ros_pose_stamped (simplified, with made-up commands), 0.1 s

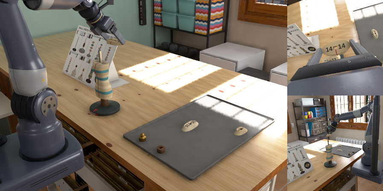R 468 125 329, 63 5 -78, 8 -100 1, 93. Base. Camera -228 -888 647, 58 69 -43, 76 -65 -3
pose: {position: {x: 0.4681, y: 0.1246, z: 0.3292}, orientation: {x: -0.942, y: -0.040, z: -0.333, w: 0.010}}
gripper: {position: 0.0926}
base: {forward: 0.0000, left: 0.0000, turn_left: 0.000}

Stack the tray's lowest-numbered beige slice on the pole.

pose: {position: {x: 0.4365, y: 0.1574, z: 0.3297}, orientation: {x: -0.940, y: -0.044, z: -0.339, w: 0.014}}
gripper: {position: 0.0865}
base: {forward: 0.0000, left: -0.0001, turn_left: -0.001}
